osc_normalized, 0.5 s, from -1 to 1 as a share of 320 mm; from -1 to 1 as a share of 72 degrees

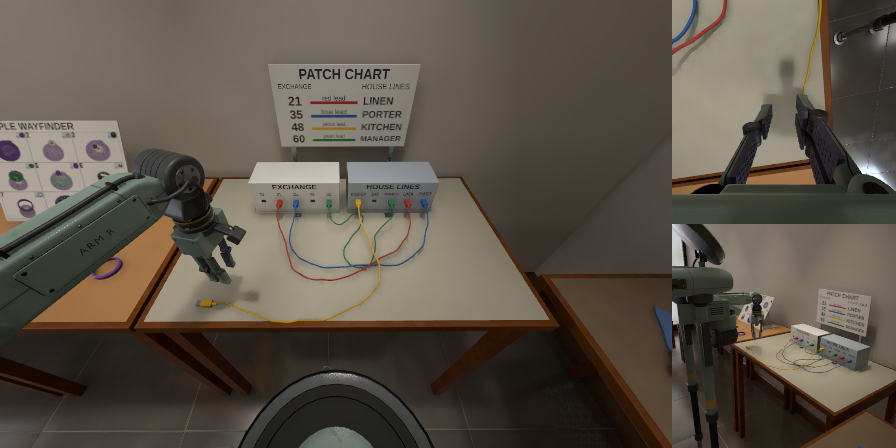R 555 249 99, 1 0 -100, -98 22 -1, 30. Base. Head 0 45. Camera 237 0 551, 71 0 -70, 0 -100 0

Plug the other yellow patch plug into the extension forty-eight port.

[-0.104, 0.133, -0.142, 0.001, -0.003, 0.140, 0.50, 0.000, 0.000, 0.000, 0.000, 0.000]
